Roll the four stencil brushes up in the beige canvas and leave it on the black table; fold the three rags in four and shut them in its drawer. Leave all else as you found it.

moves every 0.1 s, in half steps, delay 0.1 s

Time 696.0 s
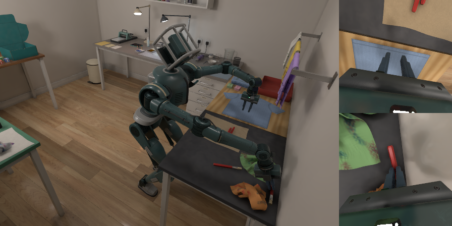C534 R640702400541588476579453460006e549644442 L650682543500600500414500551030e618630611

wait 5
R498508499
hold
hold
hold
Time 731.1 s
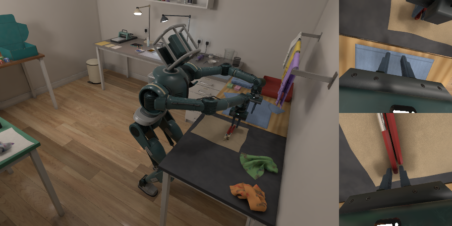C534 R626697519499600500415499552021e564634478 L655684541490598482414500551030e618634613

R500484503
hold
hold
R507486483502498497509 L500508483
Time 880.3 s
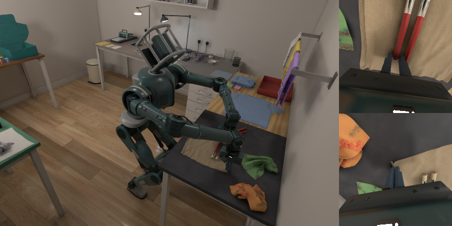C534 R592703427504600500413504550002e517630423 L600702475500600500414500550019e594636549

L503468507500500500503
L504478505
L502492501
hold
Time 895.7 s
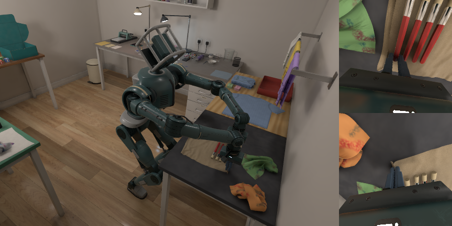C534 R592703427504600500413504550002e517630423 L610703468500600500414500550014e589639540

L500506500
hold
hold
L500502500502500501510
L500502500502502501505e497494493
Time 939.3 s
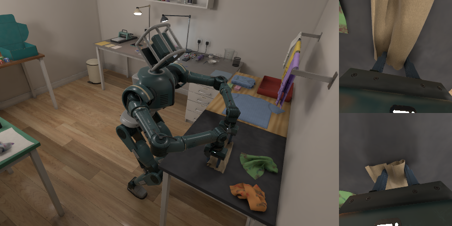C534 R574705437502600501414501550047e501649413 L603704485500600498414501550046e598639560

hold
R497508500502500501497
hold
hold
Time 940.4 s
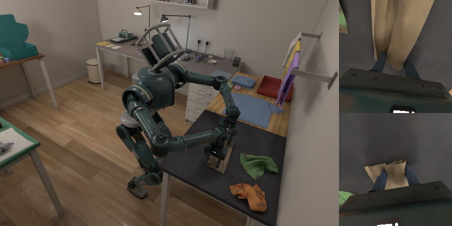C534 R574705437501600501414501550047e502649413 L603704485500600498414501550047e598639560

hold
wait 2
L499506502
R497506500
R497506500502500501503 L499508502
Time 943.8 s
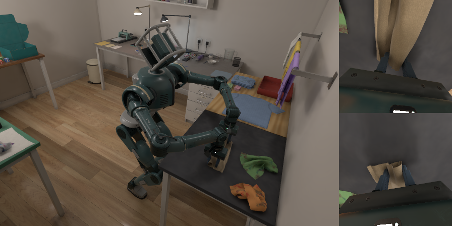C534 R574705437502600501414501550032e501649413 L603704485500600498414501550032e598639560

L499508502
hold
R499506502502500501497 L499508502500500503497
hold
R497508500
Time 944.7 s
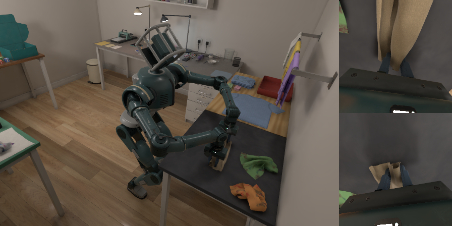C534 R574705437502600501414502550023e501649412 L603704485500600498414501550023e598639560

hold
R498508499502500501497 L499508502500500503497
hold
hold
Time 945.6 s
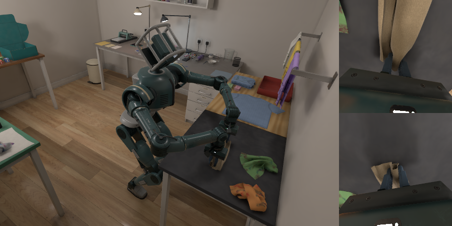C534 R574705437502600501414501551017e501649413 L603704485500600498414501550017e598639560

R497506500502500501496 L499508502502500501496
R500508500
R500508500 L499506502
R497508500500500503497
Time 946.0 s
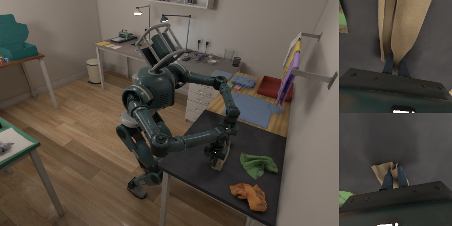C534 R574705437502600501414501551011e501649413 L603704485500600498414501550013e598639560

L499508502
hold
R500506500502498501497 L499508502500500503496
hold
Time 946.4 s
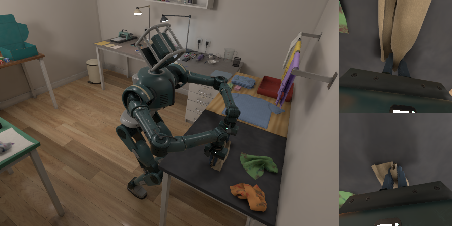C534 R574705437501600501413501550008e501649413 L603704485500600498414501550010e598639560

R498508499
L499506502
R497508500500500500497 L499508502502500501497
R497508500500500500506
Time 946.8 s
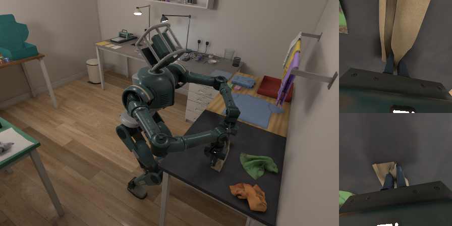C534 R574705437502600501413501550006e501649413 L603704484500600498414501550006e598639560

R498508499
R498508499500502503500
R498508499500502503490
hold
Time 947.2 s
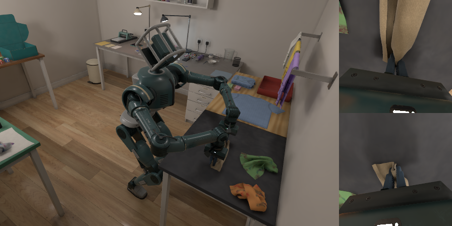C534 R574705437502600501414501550006e501649413 L603704484500600498414501550006e598639560

R498506499 L500506503
hold
L500508503
R498508499
hold
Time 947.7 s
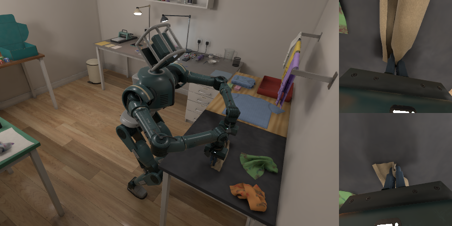C534 R574705437502600501414501551005e501649413 L603704484500600498414501550006e598639560

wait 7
R500506497
hold
R498508499
L500506503
hold
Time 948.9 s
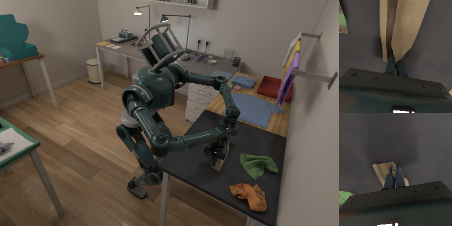C534 R574705437502600501414501550005e502649413 L603704484500600498414501550006e598639560

L500508503
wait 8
R498506499
hold
hold
R500508497
L500506503
hold
L500508503
hold
R497506498
hold
R500508497
hold
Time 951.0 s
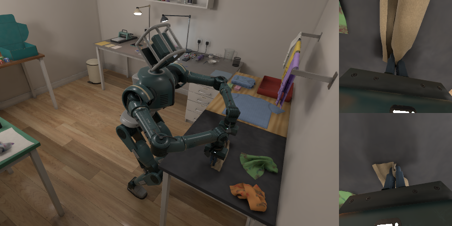C534 R574705437502600502414501550005e501649413 L603704484500600498414501550006e598639560

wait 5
R497506498
hold
hold
R500508497
hold
hold
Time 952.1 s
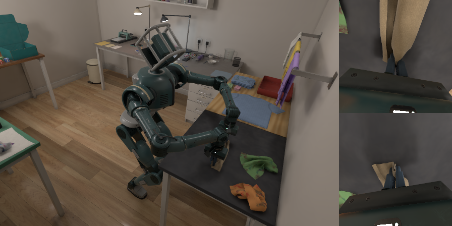C534 R574705437501600502414500550005e502649413 L603704484500600498414501550006e598639560

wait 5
R497502498 L500502503
R497498498 L500498503
R500490497 L500490503
R500484497 L500484503
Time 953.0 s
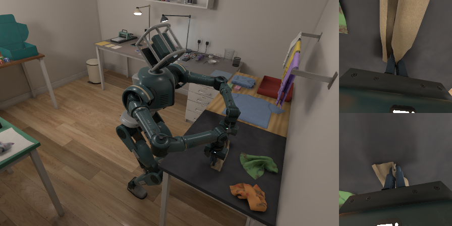C534 R574704437501600502414500550005e501649413 L603703485499600498414500550006e598639560

R498482499 L502482501
R498482499 L502482501
R500482497 L502482501
R500484497 L502486501
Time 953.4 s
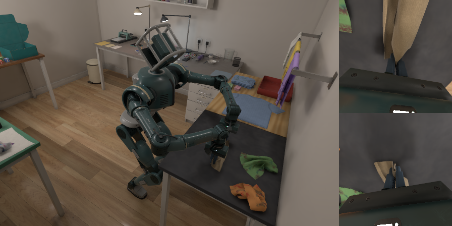C534 R574700437501600502414500550005e502647412 L603699485499600498414500550005e598637560

R498488499 L502490501
R498492499 L502492501
hold
hold
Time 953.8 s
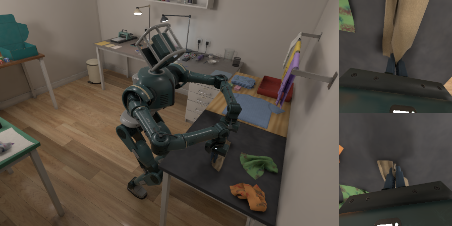C534 R573698437501600502414500550005e502647412 L603698485499600498414500550005e598636560

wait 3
R500496497 L500496500
R500492497 L500492500
R498488499 L502488501
R498484499 L500486503
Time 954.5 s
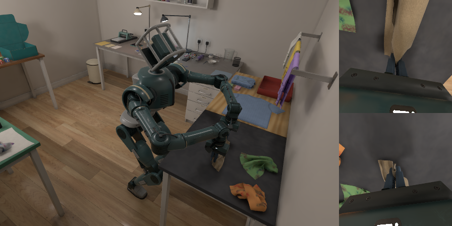C534 R573696437501600502414500550005e502646412 L603696485499600498414500550005e598636560

R500484500 L499484502
R501484498 L500482500
R500484497 L502484501
R498484499 L502484501
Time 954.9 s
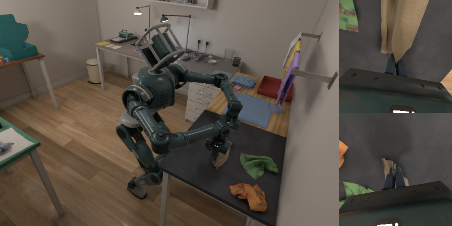C534 R574693437501600502414500550005e502644412 L603693485499600498414500550005e598634560

R498484499 L500484500
R500484500 L500484500
R500486500 L502486501
R500486500 L502488501
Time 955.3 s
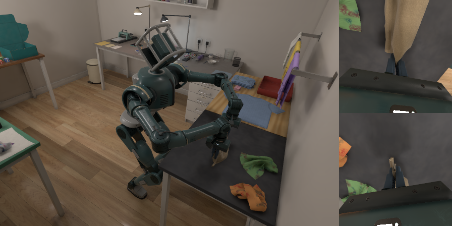C534 R574690437501600502414500551005e502643412 L603689485499600498414500550005e598633560

R498490499 L500490500
R498494499 L500492500
R498496499
hold
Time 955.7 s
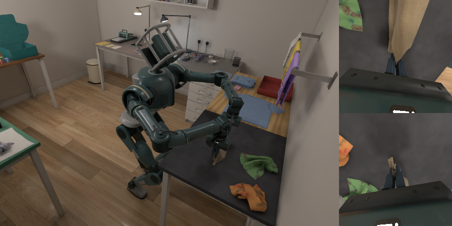C534 R573688437501600502414500551005e502642412 L603688485499600498413500550005e598632560

hold
hold
hold
hold
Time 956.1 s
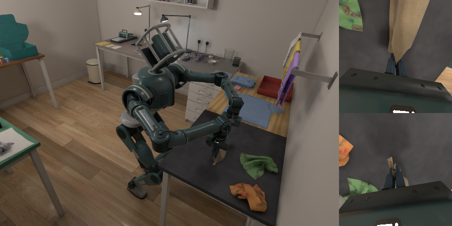C534 R573688437501600502414500551005e502642412 L603688485499600498414500550005e598632560

R507500507498500499500 L506498509
R514498518 L513498519501500498500
R519496528498500499500 L521496530500500497500
R523496534498500496500 L524496535498500496500
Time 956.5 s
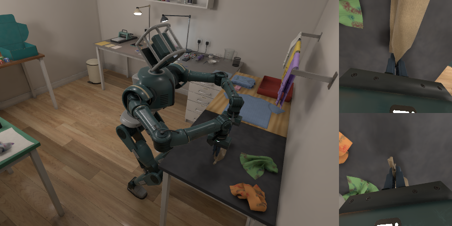C534 R576688440502600501414501551005e505642414 L605687488500600498414501550005e599632564

R526496536 L526496536498500496500
R526496536498500496500 L526496536e504492532
R524498535498498496500 L526496536500500497500
R524498535498500496500 L525496533498500496500
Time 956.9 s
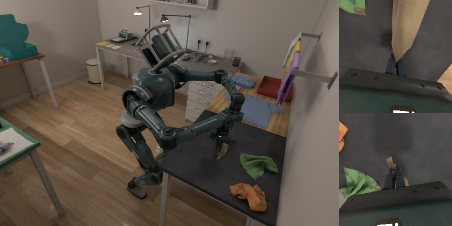C534 R581687448505600500414504550005e511642418 L611686496503600497414504550005e600631572

R527496534498500496500 L527498534498500496500
R527498534498500496500 L526500536498500496495
R526500536498500496500 L524498535
R524500535498500496500 L526498536500500497500
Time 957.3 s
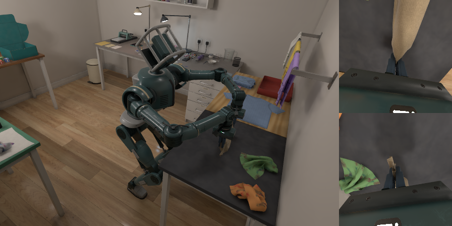C534 R587687456507600498414507550005e517642423 L616686503505600495414507550004e600631580

R524498535497500498500 L526498536498500496500
R525498533497500498500 L527500534498500496500
R527500534498500496500 L527500534498500496500e497492532
R527500534498500496500 L527498534e497496528
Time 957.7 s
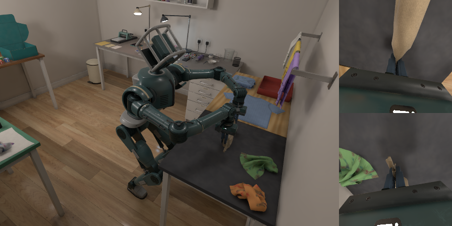C534 R594687465510599496414510550005e523641429 L623686512508599493414510550004e599631587

R527498534498500496500 L527498534498500496500e496498529
R528498533498500496500 L528500533498500496500e495500531
R528500533498500496500 L529498531498500496500
R528498533498500496500 L529498531498500496500
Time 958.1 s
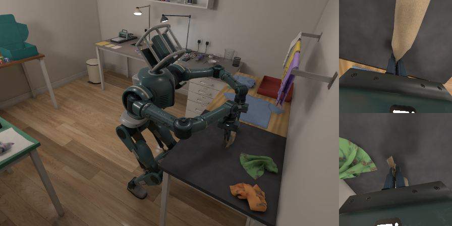C534 R599687471512599495414513550005e528640435 L628686518510599492414513550004e599631594

R529500531496500495500 L529502531497500493500
R531502529496500495500 L531502529497500493500
R532504528497500493500 L533502529496500495500
R533506526497500493500 L536504526496500495500
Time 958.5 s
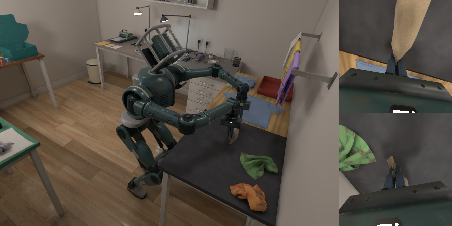C534 R606687478516598493415517549005e533640443 L635686525514598490415518550004e597633599

R535508523496500492500 L536508521497500493500
R539510518496500492500 L538512515496500492500
R539516508494500491500 L538518505494500491500
R537522497494500491500 L537522497494500491500
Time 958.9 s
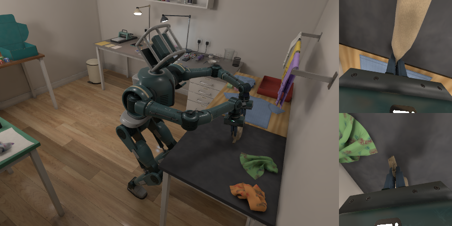C534 R614690481521597489416524549005e537640451 L643689529520597487416524549004e597635602

R534526490494500491500 L533526489494500491500
R532526486494500491500 L531526485494500491500
R532526483495500489500 L532526483494500491500
R531526481495500489500 L533524482494500491500
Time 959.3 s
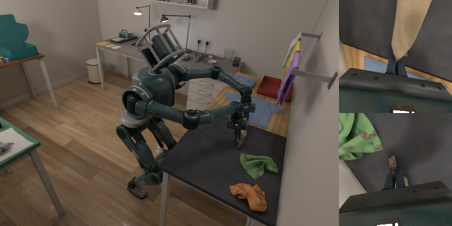C534 R622696478529595485418532548005e538643454 L652695525527595483418532548004e598638599

R534524480494500491500 L532522479494500491500e506504482
R534520480494500491500 L532520479494500491500
R535516478496500492500 L535516478496500492500
R535514478496500492500 L535516478496500492500
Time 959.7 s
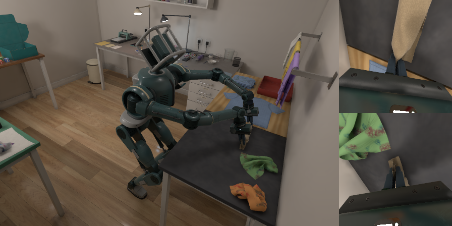C534 R629700474534592482420538547005e539645459 L658699521532593480420537547004e599640594

R533512482 L534510480496500492500
R531508485496500495500 L529508484
R524506488 L522506486500500497500
R517504490 L517504490
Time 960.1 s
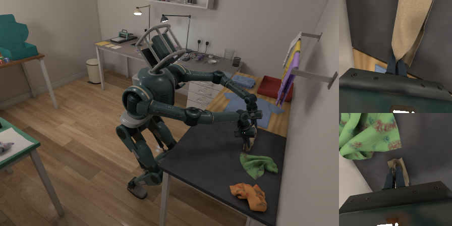C534 R636702470537591480421542546005e541646468 L665702517535591478422541546004e600642588

R509502494500500497500 L509502494498500499500
L501500498498500499500
L500500500
hold
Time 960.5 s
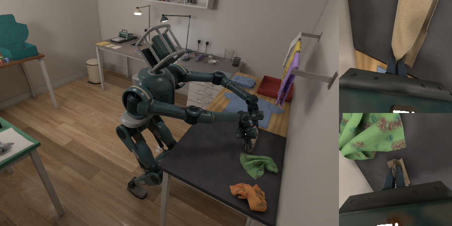C534 R636703470538590480422543545005e542646470 L665702517536591478422542546004e600642587

hold
hold
R500498500500500500510 L500500500500500500510
R500498500500500500507 L500498500500500500508
hold
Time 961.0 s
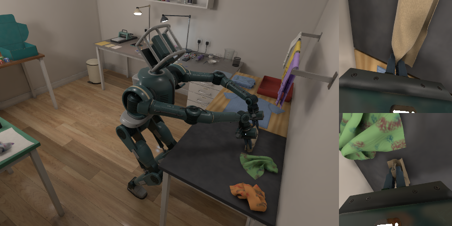C534 R636702470538590480422543546015e542646470 L666702517536591478422542546013e600642587

R500498500
hold
hold
R500500500500500500508 L500500500500500500508
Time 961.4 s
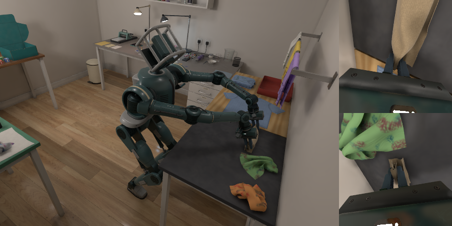C534 R636702470538590480422543546012e542646470 L666701517536591478422542546012e600642587

R500498500 L500498500
R500496500500500500512 L500496500500500500510
R500496500 L500494500
R502496501
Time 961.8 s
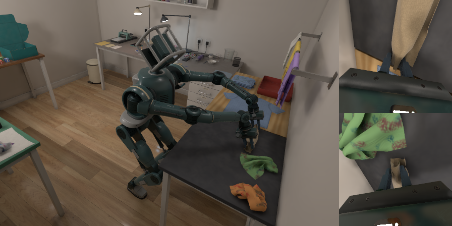C534 R636702470538590480422543546026e542646470 L666701517536591478422542546026e600642587

L500498500
R499498502 L500498500
R497496500 L499496502
R497492500 L496492502
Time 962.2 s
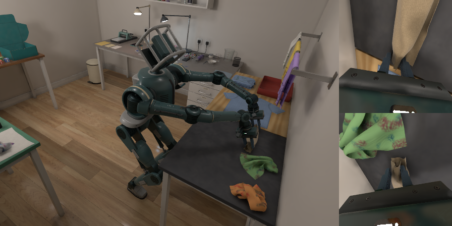C534 R636701470538590480422543546026e542645469 L665700517535591478422542546026e600641588

R495488504 L495488504
R493486503 L495484504
R490482503 L492480504
R491476506 L491476506
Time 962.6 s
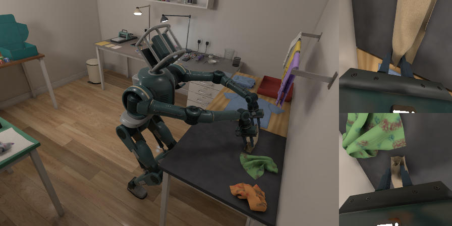C534 R635698470538590480422543546026e541644465 L664697518536591478422542546026e599640590

R488470506 L488472506
R487468508 L489470509
R485470507 L489468509
R488472506 L488470506
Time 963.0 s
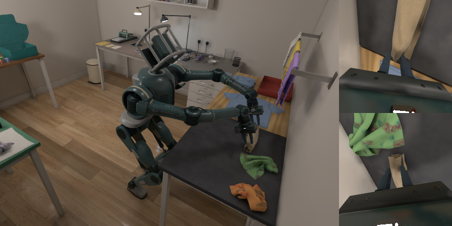C534 R633692472538590480422543546026e540641460 L662691519536591478422542546026e599637593

R493482503 L492482504
hold
hold
hold
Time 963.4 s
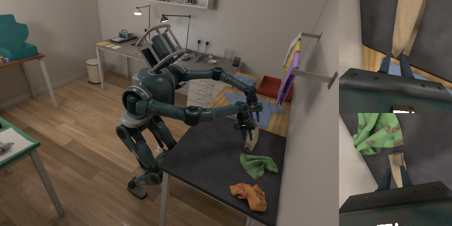C534 R631689472538590480422543546026e540639459 L661688520536591478422542546026e599636594

R495500486498492503496 L484500484500500503496
R488500469495484506500 L468502465501500508500
R482500453495478511500 L457502447502502511500e505490462
R480500446492472514500 L451502438501502513500e505488455
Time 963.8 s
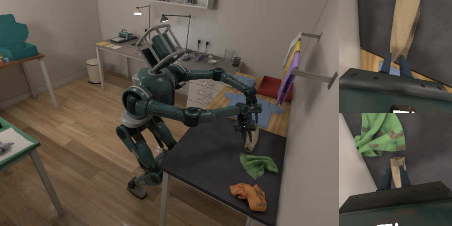C534 R628689465534592482414539533022e538640454 L654688511530593478420537547022e599636589

R479500443491470513500 L446500434499502514500
R478500442491472513500 L445500433501500516500
R478502442492472514500 L443502435501500516500
R480500442492470514500 L445502433499502514500
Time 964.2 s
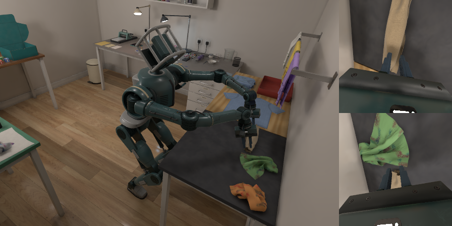C534 R624689454530594482406532514022e535639446 L643688498520596478417528547022e600635578

R479500440491470513500 L445500433499502514500
R478500442491472513500 L445500433502502514500
R478500442491472513500 L445502433502502514500e491496437
R478502442491472513500 L445502433499502514500e489496440
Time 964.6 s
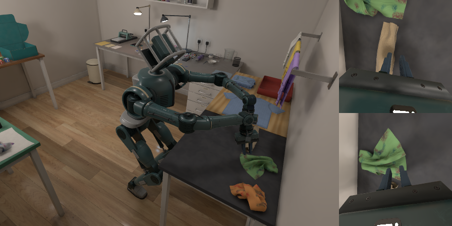C534 R619689439524595482403522488022e532638441 L629689482508597479414518549022e599635565

R478502442492470514500 L445502433499502514500
R479502440492470514500 L445502433501502516500
R479500443491472513500 L445500433501502516500
R479500443491472513500 L446500434501502513500
